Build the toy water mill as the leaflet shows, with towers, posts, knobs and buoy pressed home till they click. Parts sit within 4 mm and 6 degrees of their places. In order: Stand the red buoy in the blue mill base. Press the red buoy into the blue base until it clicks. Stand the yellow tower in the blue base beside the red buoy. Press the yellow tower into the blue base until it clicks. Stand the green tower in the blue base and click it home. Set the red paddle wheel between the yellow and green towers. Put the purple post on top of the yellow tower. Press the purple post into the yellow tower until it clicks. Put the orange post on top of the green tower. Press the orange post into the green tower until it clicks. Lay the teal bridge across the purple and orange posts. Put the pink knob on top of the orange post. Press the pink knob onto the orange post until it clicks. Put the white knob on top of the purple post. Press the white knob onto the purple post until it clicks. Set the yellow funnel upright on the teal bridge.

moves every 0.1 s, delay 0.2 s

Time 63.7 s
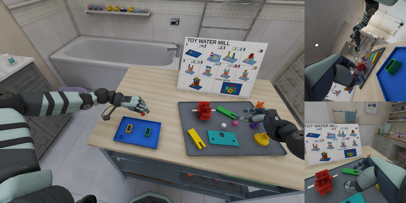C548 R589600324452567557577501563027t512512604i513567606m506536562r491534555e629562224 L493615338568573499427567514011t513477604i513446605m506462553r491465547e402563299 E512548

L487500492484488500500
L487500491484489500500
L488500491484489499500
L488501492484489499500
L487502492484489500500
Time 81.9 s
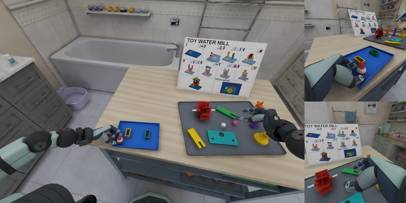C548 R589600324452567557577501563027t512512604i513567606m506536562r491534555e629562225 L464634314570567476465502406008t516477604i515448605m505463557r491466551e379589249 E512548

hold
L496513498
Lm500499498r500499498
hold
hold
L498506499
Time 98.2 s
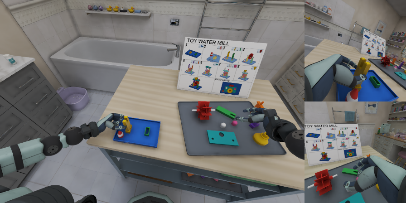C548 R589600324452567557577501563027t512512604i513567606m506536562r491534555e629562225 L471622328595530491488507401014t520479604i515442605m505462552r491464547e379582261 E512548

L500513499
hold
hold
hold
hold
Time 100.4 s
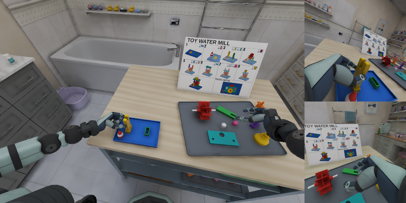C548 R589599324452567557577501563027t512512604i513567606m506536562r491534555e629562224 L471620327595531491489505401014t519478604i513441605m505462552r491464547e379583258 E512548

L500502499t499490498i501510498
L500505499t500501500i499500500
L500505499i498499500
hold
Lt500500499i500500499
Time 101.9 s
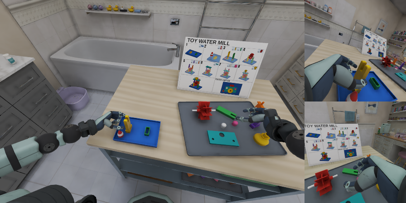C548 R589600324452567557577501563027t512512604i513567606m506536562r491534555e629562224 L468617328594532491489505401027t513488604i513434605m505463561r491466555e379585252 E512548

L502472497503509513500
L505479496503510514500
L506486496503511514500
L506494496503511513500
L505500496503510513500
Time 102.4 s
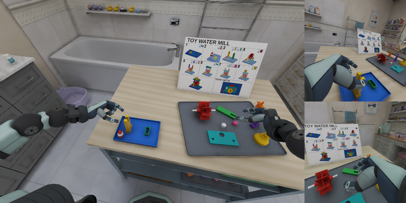C548 R589600324453567557577501563027t512512604i513567606m506536562r491534555e629562224 L468603326583552479472505404026t513488605i513434605m505464562r491466555e379581257 E512548

L505505496502509512500
L504507497502508511500
L503506497502506508500
L502504497502504505500
L501502498501502503500
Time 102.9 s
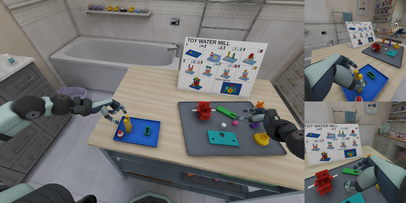C548 R589600324453567557577501563027t512512604i513567606m506536562r491534555e629562224 L470605325565569469456501410026t513488605i513434605m505464562r491466555e380575266 E512548

hold
hold
L500502501
L500504502
L500505501499500499500
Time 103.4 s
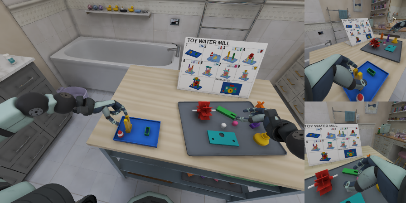C548 R589600324453567557577501563027t512512604i513567606m506536562r491534555e629562224 L470606324562572468454500411026t513488605i513434605m505464562r491466555e381574267 E512548

L500505500
L499507499500500500500
L498510498
L497513498
L496515498
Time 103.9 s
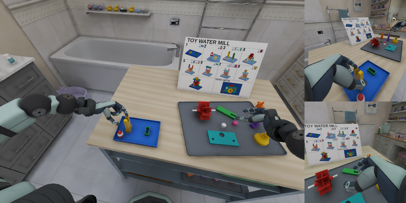C548 R589600324453567557577501563027t512512604i513567606m506536562r491534555e629562224 L470609325562571468454501411027t513488605i514433605m505464562r491466555e381574267 E512548

L497514499
L499513500i495505500
Li494506500
Li494506500
L498512496i493506499
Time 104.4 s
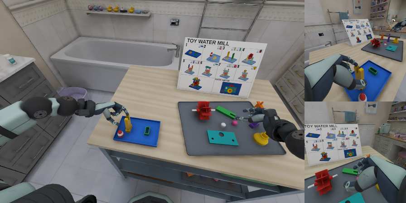C548 R589600324452567557577501563027t512512604i513567606m506536562r491534555e629562225 L469610327564571470453504412028t513488605i517431606m505464562r491466555e380575268 E512548

L498512494
L498512492i493507499
L497512492i493508499
L498513493i493510499
Li493512499
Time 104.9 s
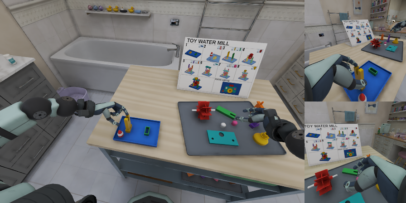C548 R589600324452567557577501563027t512512604i513567606m506536562r491534555e629562225 L469610326564571470454505412029t513488605i516429606m505464562r491466555e380576266 E512548

L499513497i494513499
L499513499i494515499
hold
Li495512498
hold
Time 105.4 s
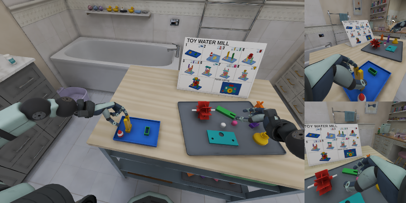C548 R589600324452567557577501563027t512512604i513567606m506536562r491534555e629562225 L469610326564571470453505412027t513488605i513433606m505464562r491466555e380575267 E512548

hold
hold
R502506508498498498500t500498500i499502500 L498508497i495508499
R508513516496497496500t500497500i499503500 L500502497i495507499
R513520524494495494500i500503500 L500497498i495507499
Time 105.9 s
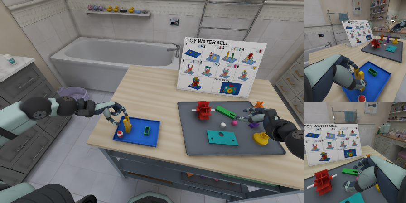C548 R589600324452567557577501564027t512512604i513567606m506536562r491534555e628562226 L469609326564571470453505412025t513488605i513436605m505464562r491466555e380575268 E512548

R516525528493494492500 L498492498
R519527529492494492500 L495482500i496504499
R521528529492494492500 L492475500i499496500
R520526528493494492500 L492472494i500494500
R516523525494495493500 L493474486i501494500
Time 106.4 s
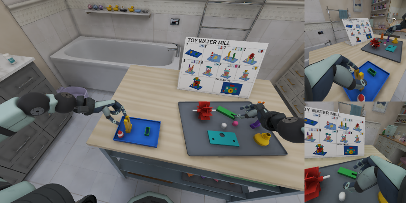C548 R598612337456579543571501571032t512509604i513570606m506536562r491534555e626554239 L469604326562571468454500411023t513488605i512441605m505464562r491466555e381573267 E512548

R512517518495496495500 L495482482
R508512512497497496500 L497489482
R505506506 L499495488
hold
hold
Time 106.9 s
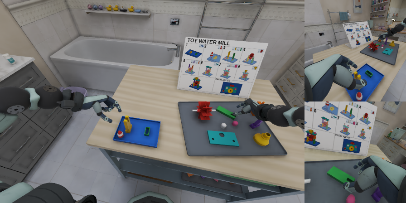C548 R605623347462587532565501576032t512509604i513570606m506536562r491534555e622552250 L467594319562571468454500411026t513488605i513434605m505464562r491466555e380576262 E512548

L500500499
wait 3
R501499498
hold
R500500499499500500500
hold
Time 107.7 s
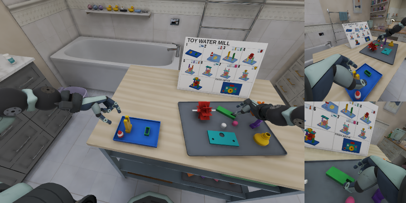C548 R606623348462587532565500576032t512509604i513570606m506536562r491534555e622553250 L467594318562571467454500411026t513488605i513434605m505464562r491466555e379576262 E512548

R500499499500500500500
R499504500
R497513502
R495519504
R495519504
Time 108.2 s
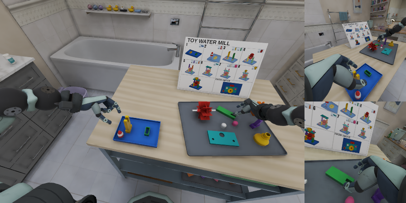C548 R605624348462587532565501576032t512509604i513570606m506536562r491534555e622553252 L467594318562571467454500411026t513488605i513434605m505464562r491466555e379576263 E512548

R495516503
R496513502501500500500
R497509501
R499504500
hold
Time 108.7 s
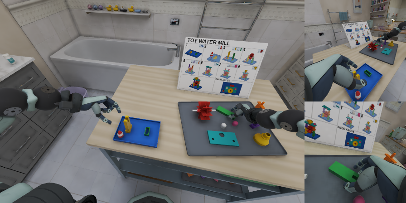C548 R603633350462587532565501576032t512509604i513570606m506536562r491534555e621556256 L467594318562571467454500411026t513488605i513434605m505464562r491466555e379576262 E512548

hold
R500501499t500505500i500497500
R499501500t500506500i500496500
Ri500496500
R500501499t500505500i500495500
Rt500504500i500495500
Rt499504500i500495500
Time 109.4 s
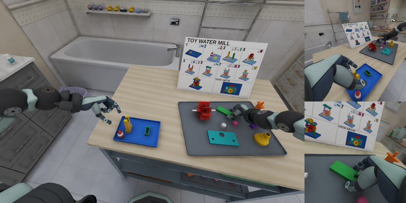C548 R603634351462587532565500576026t513513604i513567606m506536562r491534555e621556257 L467594318562571467454500411026t513488605i513434605m505464562r491466555e380576263 E512548

Rt499504500i500494500
Rt499504500i500494500
Rt499504500i500494500
R500499499t499504500i499494500
R500488499t499502500i500496499
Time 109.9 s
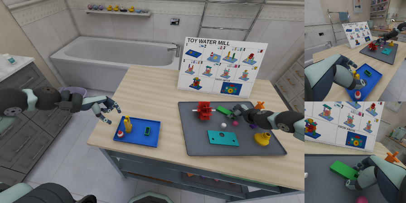C548 R603634350462587532565500576019t513517605i513560606m506536562r491534555e621556257 L467594318562571467454500411026t513488605i513434605m505464562r491466555e380576263 E512548

R498475498499501501500t500508498i501490497m500500499r500500499
R490465497496505503500t501510498i502490497m500500497r500500497
R482462495492509504500t501508498i501493498e488476506
R477462495489511505500t501509498i501493498m500500497
R476464494487513505500t501511498i501491498m500500497r500500498
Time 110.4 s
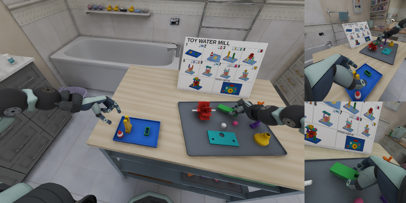C548 R600623350461587531568505573017t513517604i513557605m506536560r491534553e618549256 L466594318562571467453500411026t513488605i513434605m505464562r491466555e379576263 E512548

R475465494487514506500t501512497i501489497r500500498
R474466493487514506500t501514497i501487497m500500497r500500498
R474466493488513506500t501511498i501488497r500500498
R475466493488513506500t501506499i501493499m500500497r500501498
R475467493487513506500r500501498
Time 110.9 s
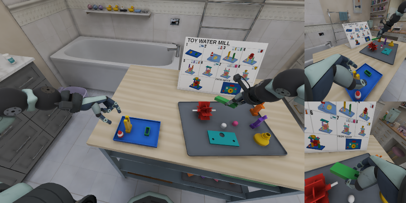C548 R587605346458589520582527551016t513519604i512558605m506536556r491534550e605534263 L467594318562571467454500411026t513488605i513434605m505464562r491466555e380576262 E512548

R475467493487513506500t501507499m500501498
R474467493487513506500t500507499i501492498r500501499e457478512
R475467493487513506500r500501499e451477510
R475468493488513506500e448480510
R475471493488513506500e446486511
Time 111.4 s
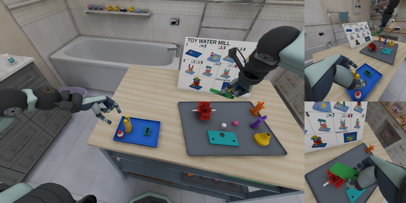C548 R574588343453588510587544522017t513518604i513558605m506537553r491535548e585522269 L467594318562571467454500411026t513488605i513434605m505464562r491466555e380576262 E512548

R475475493487513506500e444493512
R475478493487513507500e444499512
R475482493488513507500e449504510
R475485492488513506500e456509510
R475488491487513506500e465510509
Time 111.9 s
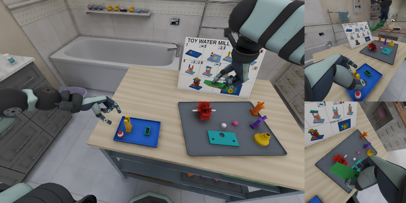C548 R561574340445584503583555490017t513518604i512558605m506537553r491536547e557519273 L467595318562571467454500411026t513488605i513434605m505464562r491466555e380576262 E512548

R475492492487513507500e478509507
R476496492487513507500e489507506
R477499492487513507500e496506505
R477503492488513507500e501505505
R476506492488513507500e504505506
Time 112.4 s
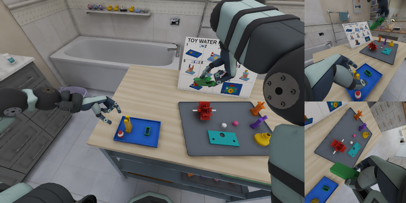C548 R547570336437578498571556458017t513518604i512558605m506537553r491536547e546522276 L467595318562571467454500411026t513488605i513434605m505464562r491466555e380576262 E512548

R476509492488513506500e507506507
R476512492487514506500e509507507
R476515492487514506500e512508509
R477519493488513506500e515509510
R477522492488513506500e518512512
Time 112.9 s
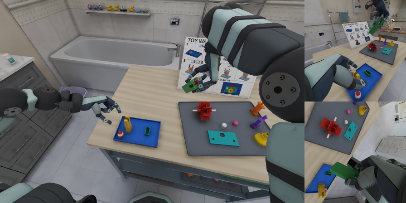C548 R534574333429570498552550430017t513518604i512558605m506537553r491536547e550524279 L467594318562571467454500411026t513488605i513434605m505464562r491466555e380576262 E512548

R477524492487514507500e520516514
R476525492487514507500e520520516
R476525492488513506500e520525517
R476525492488513506500e522530517
R475525492488513506500e525536518
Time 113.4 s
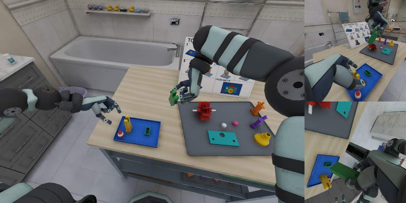C548 R520586329421562501527536411017t513517604i512558605m506537553r491536547e560533286 L467595318562571467454500411026t513488605i513434605m505464562r491466555e380576262 E512548

R475525492488513506500e527545519
R476525491487513506500e528553517
R476525491487513507500t500509498e528559512
R476523492488513506500t499508499i501493499e526558508
R478521493490512506500t500510498i502492498e521551502
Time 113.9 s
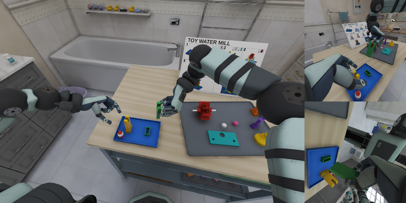C548 R507599326417555507502515401017t513517604i512558605m506537553r491536547e575558294 L467594318562571467454500411026t513488605i513434605m505464562r491466555e380576262 E512548

R481519493491510505500t500511498i502489498e513542499
R488518495494507503500t501513497i502487497e506530499
R495516497t500507499i500493499m500501499r500500499e501516499
R499509498t501507499
R500503498500500501500
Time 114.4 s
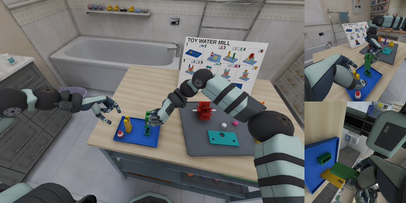C548 R498610324415550514484499401017t512518604i513558605m506537553r491536547e581577295 L467594318562571467454500411026t513488605i513434605m505464562r491466555e380576262 E512548

Rm500500501r500500501
hold
hold
hold
R502501497499499495500
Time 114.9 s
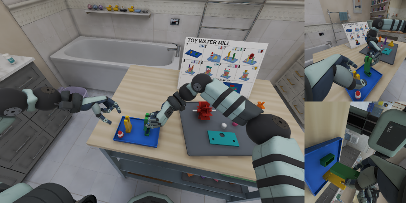C548 R497612324414550514484499401018t513518604i512558606m506538553r491536548e582578294 L467595318562571467454500411026t513488605i513434605m505464562r491466555e380576262 E512548

R502503495498499490500
R501504496498499492500
R501505497
hold
hold
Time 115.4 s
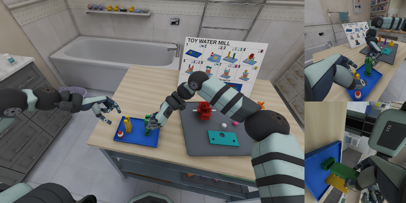C548 R498614323419558511485498401018t513518604i512558606m506538554r491536548e579575295 L467595318562571467454500411026t513488605i513434605m505464562r491466555e380576262 E512548

hold
hold
R500500499501500499500
R500501499
R500502498
R500503498
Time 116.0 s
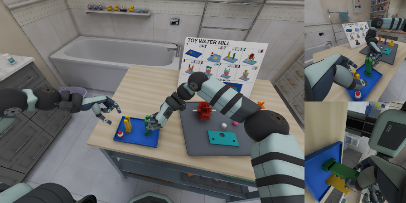C548 R498614323420558512485499401018t513518604i512558606m506538554r491536548e579575295 L467595318562571467454500411026t513488605i513434605m505464562r491466555e380576262 E512548

R501506499
R501508499
R501506498
hold
hold
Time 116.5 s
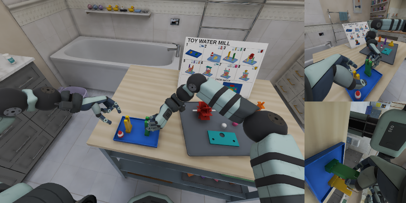C548 R498617323420559512485499401018t513518604i512558606m506538554r491536548e579576296 L467595318562571467454500411026t513488605i513434605m505464562r491466555e380576262 E512548

hold
hold
R501503499t500509498i502491498
R501507499t500515496i502485495
R502510500t501518495i503482494
R503510501t501519495i503481494r500500499
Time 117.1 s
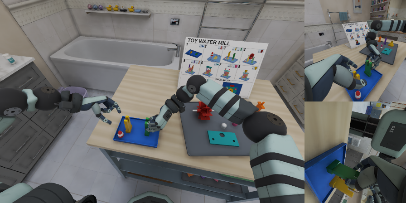C548 R498619323420558512485499401017t513518604i513558605m506538554r491536548e579577296 L467595318562571467454500411026t513488605i513434605m505464562r491466555e380576262 E512548

R504512501t502520495i503479494m500500499
R504514501t504523493i504475491
R503512501t507526491i505471488
Rt508529489i506467486
R501505500500501499500t508532487i507464483
